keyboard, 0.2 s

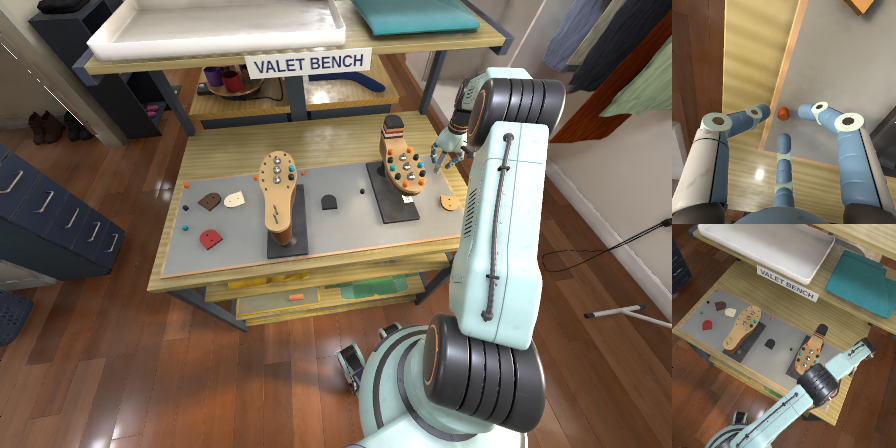R 374 621 649, 1 100 0, -100 1 8, 38, tips 0 -26 147, 24 14 147, -24 14 146. Base. Camera 661, 0 84 54, 100 0 0

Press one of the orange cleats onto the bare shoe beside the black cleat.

> f10 w1 x10 thumb 0 1 0
